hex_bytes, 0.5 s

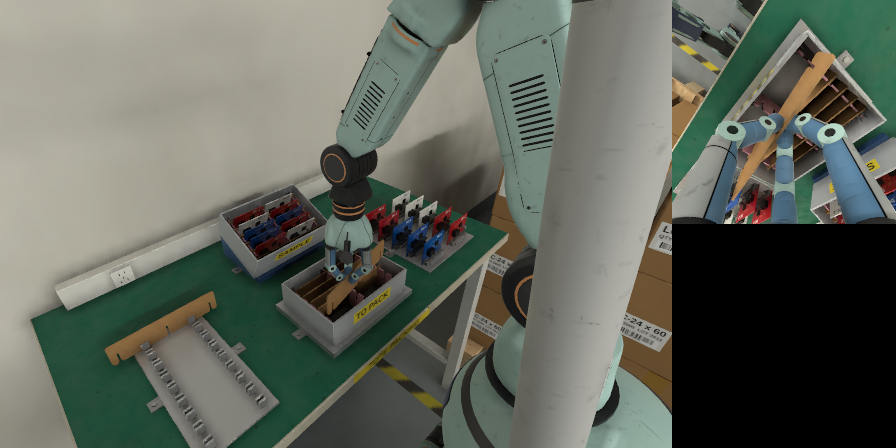R 19 501 576, 0 100 -1, -83 1 56, 0, tips 0 -9 146, 5 4 146, -5 4 146. Base. Camera 627, -1 54 84, 100 1 0

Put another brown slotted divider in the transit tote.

7F18408BE80282398EC67800800800800800800800800800800800800
